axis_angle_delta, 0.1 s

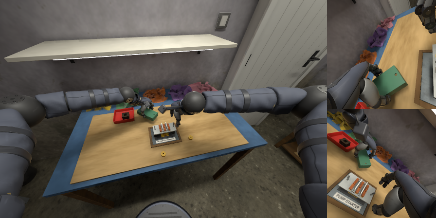R 504 -75 142, 0 0 -100, 98 18 0, 57, tips 15 10 125, 23 83 126, 6 81 125, -10 40 66, -21 39 60. L 628 84 73, -1 0 -100, -84 55 0, 53, tips 15 -11 124, 23 -79 125, 6 -79 125, -10 -42 56, -22 -42 51. Base. Head -2 43. Camera 134 -1 566, 73 -3 -69, -3 -100 0

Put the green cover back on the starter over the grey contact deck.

right position: -1.3 -3.3 -0.1; rotation: 0.55 -0.82 0.14 0.1; gripper: 4.1; thumb: 0.0 1.0 0.0; index: 0.0 -1.0 0.0; middle: 0.0 -0.5 0.0; ring: 0.0 0.0 -0.1; little: 0.0 0.0 0.0
left position: -1.5 -1.2 3.8; rotation: 0.00 0.00 1.00 4.5; gripper: 3.8; thumb: 0.1 -2.3 -0.4; index: -0.1 1.0 -0.1; middle: -0.1 1.2 -0.3; ring: 0.0 0.0 0.0; little: 0.1 0.0 0.0
base: 0.0 0.0 0.0
